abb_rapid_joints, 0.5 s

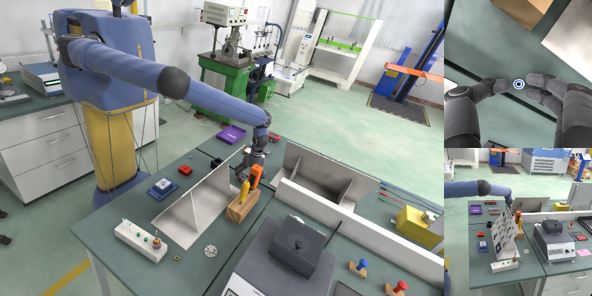R joints 95 -2 -119 60 -67 19 -57, 910 112 10, -1 0 -100, -85 -52 1, 26, tips 0 -25 158, 15 24 160, -15 24 160. Torso joints 702. Base. Camera 1223 -786 826, -40 72 -57, 80 57 15
MoveAbsJ [94.8,-1.6,-118.9,60.0,-66.8,18.6,-57.3], vmax, fine, tool0;
g_MoveTo 26.5;
Set_thumb [0.0,-25.1,158.2];
Set_index [15.2,23.6,160.0];
Set_middle [-15.2,24.1,160.1];
Set_torso [702.3];
Set_base [0.0,0.0,0.0];

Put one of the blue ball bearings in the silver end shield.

MoveAbsJ [94.6,-1.6,-119.0,60.0,-66.5,18.4,-57.7], vmax, fine, tool0;
g_MoveTo 26.1;
Set_index [15.2,23.7,159.6];
Set_middle [-15.2,24.2,160.0];
